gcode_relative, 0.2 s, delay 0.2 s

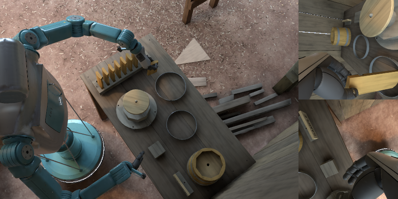R 505 -230 230, 55 72 -42, -26 -33 -91, 29, tips 15 24 124, 21 69 125, 4 69 125. L 600 249 246, 57 25 -78, -31 95 7, 11, tips 15 -34 124, 21 -60 125, 4 -60 125. Base. Camera 498 -487 1683, 4 35 -94, 100 -8 2

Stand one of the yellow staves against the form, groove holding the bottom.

T1 G91 G1 X0.0 Y0.0 Z0.0 A0.0 B0.0 C0.0 S29.6
T2 G91 G1 X-5.9 Y-15.0 Z-1.8 A0.0 B0.0 C-8.2 S0.0
